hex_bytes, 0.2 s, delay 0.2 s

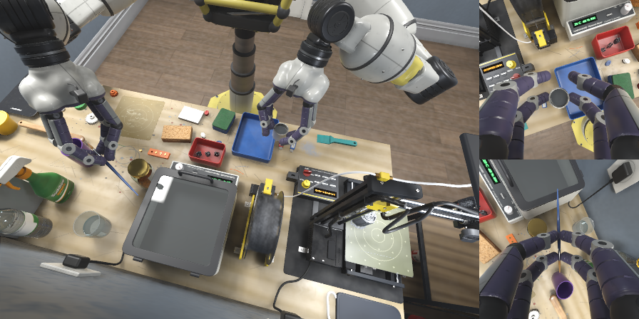R -375 556 291, 11 88 -46, -62 -30 -72, 0, tips 29 -11 234, 29 12 234, -29 14 235, -29 -13 235. L 151 626 418, -22 91 -36, -84 1 54, 39, tips 29 33 234, 29 -32 234, -29 -35 235, -29 36 235. Camera 749, 3 90 44, 100 -3 0

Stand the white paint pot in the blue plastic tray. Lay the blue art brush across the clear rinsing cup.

8129619447D87B48E3FFF80080080080080080080080080080080080080F8A48697E081282BCED80080080080080080080080D7F38007F37F3
